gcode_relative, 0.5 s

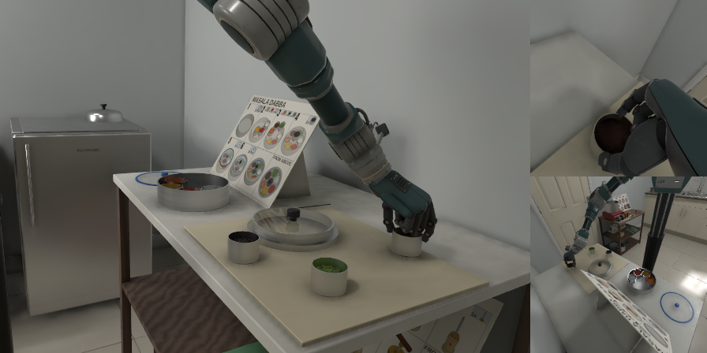R 535 -507 53, 35 5 -93, 14 -99 0, 34, tips 15 12 125, 15 78 125, 6 44 66, -9 41 58, -21 40 53. Base. Camera -232 -837 340, 70 67 -24, 70 -71 6

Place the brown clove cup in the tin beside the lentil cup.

G91 G1 X-5.1 Y32.6 Z48.5 A0.4 B-0.3 C1.2 S19.3
M100 (middle) 0.0 1.0 -2.0
M100 (ring) -0.8 1.2 -1.0
M100 (little) -0.5 1.4 -1.8
